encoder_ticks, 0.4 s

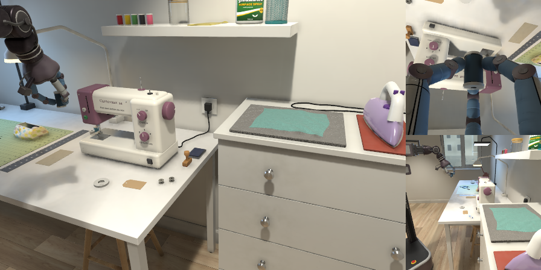R joints -63 2 27 0 -61 -60, 322 524 353, 23 43 -87, -57 79 24, 26, tips 0 -21 146, 18 11 146, -18 10 146. Torso joints 838. Camera 411 -395 579, 34 85 -40, 93 -38 -2
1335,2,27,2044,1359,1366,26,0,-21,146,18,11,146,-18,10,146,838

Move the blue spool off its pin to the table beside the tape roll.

1335,3,28,2044,1356,1367,11,0,-16,144,15,6,144,-17,9,146,797
